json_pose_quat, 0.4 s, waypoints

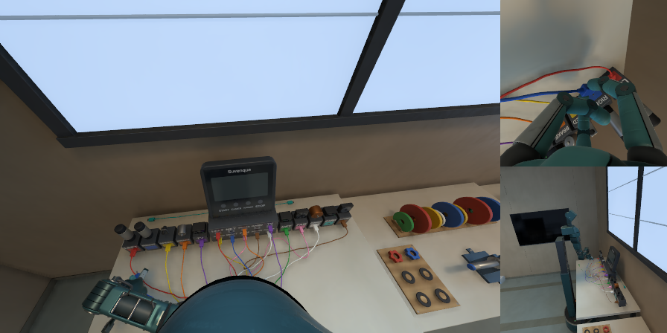R 316 404 64, 57 27 -78, 69 36 63, 25, tips 0 30 106, 14 8 150, -14 8 149. Base. Head -8 45. Camera 110 -12 849, 70 -10 -71, -14 -99 0
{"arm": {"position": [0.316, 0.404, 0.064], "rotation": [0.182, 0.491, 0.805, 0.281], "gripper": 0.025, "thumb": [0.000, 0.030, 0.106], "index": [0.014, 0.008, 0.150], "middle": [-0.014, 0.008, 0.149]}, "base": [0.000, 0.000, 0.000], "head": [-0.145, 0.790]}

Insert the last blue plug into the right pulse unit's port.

{"arm": {"position": [0.369, 0.401, 0.047], "rotation": [0.234, 0.630, 0.697, 0.250], "gripper": 0.010, "thumb": [0.000, 0.029, 0.106], "index": [-0.006, -0.004, 0.137], "middle": [0.005, -0.003, 0.136]}}
